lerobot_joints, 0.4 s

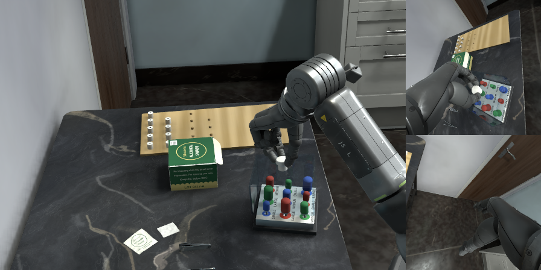R joints 152 39 -83 98 -89 97 -121, 565 -148 236, 0 0 -100, 100 0 0, 96, tips 15 -12 123, 21 106 124, 4 106 125, -13 107 122, -28 104 102. L joints 148 97 -80 110 108 -98 -7, 408 446 127, -6 3 -100, -89 45 7, 15, tips 15 -31 124, 24 -60 126, 6 -61 125, -10 -42 56, -22 -42 51. Torso joints 41. Camera 63 1330 796, 42 -73 -55, -88 -47 -5
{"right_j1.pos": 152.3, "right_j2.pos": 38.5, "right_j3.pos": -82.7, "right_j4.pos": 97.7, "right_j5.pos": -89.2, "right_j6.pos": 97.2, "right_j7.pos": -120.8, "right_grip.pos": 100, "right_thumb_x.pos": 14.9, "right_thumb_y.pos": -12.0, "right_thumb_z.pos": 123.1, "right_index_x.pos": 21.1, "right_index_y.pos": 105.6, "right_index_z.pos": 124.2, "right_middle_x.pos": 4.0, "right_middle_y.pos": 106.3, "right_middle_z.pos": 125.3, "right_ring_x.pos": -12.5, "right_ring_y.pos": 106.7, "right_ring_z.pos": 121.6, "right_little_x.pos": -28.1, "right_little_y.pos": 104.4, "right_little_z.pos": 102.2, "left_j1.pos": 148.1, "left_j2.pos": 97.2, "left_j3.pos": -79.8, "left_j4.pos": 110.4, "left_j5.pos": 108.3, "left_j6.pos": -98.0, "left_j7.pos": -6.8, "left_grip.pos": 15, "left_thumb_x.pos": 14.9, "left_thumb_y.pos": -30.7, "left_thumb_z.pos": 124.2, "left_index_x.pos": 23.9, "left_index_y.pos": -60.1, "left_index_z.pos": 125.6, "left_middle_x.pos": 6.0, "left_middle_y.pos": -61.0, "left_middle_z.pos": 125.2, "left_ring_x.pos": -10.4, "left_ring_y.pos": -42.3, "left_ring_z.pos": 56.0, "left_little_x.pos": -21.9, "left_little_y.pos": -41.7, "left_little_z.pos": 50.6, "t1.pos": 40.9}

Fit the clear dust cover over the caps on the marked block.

{"right_j1.pos": 152.3, "right_j2.pos": 38.5, "right_j3.pos": -82.7, "right_j4.pos": 97.7, "right_j5.pos": -89.2, "right_j6.pos": 97.2, "right_j7.pos": -120.8, "right_grip.pos": 100, "right_thumb_x.pos": 14.9, "right_thumb_y.pos": -12.0, "right_thumb_z.pos": 123.1, "right_index_x.pos": 21.1, "right_index_y.pos": 105.6, "right_index_z.pos": 124.3, "right_middle_x.pos": 3.9, "right_middle_y.pos": 106.3, "right_middle_z.pos": 125.3, "right_ring_x.pos": -12.6, "right_ring_y.pos": 106.7, "right_ring_z.pos": 121.6, "right_little_x.pos": -28.2, "right_little_y.pos": 104.3, "right_little_z.pos": 102.2, "left_j1.pos": 147.6, "left_j2.pos": 98.8, "left_j3.pos": -80.2, "left_j4.pos": 111.7, "left_j5.pos": 108.1, "left_j6.pos": -96.7, "left_j7.pos": -8.0, "left_grip.pos": 0, "left_thumb_x.pos": 17.1, "left_thumb_y.pos": -51.0, "left_thumb_z.pos": 117.6, "left_index_x.pos": 21.9, "left_index_y.pos": -49.2, "left_index_z.pos": 121.7, "left_middle_x.pos": 5.4, "left_middle_y.pos": -52.2, "left_middle_z.pos": 121.6, "left_ring_x.pos": -10.1, "left_ring_y.pos": -42.2, "left_ring_z.pos": 56.3, "left_little_x.pos": -21.1, "left_little_y.pos": -40.9, "left_little_z.pos": 51.2, "t1.pos": 41.0}
